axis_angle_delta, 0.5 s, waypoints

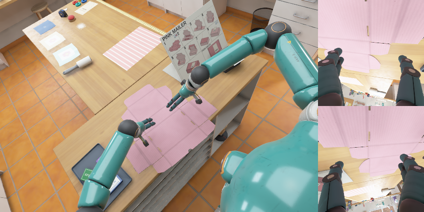R 536 -116 941, 40 15 -91, 1 99 17, 126, tips 0 -75 146, 12 74 146, -12 74 146. L 568 135 920, 36 -22 -91, 17 97 -17, 126, tips 0 75 145, 12 -74 147, -12 -74 147. Base. Camera 126 224 1697, 51 -26 -82, -66 -73 -18

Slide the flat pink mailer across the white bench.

right position: 1.3 -0.7 -2.9; rotation: 0.41 -0.89 -0.20 0.7; thumb: 0.0 0.0 0.0; index: 0.0 0.0 0.0; middle: 0.0 0.0 0.0
left position: 1.5 -0.6 -1.2; rotation: -0.46 -0.88 -0.10 2.5
base: 0.0 0.0 0.0
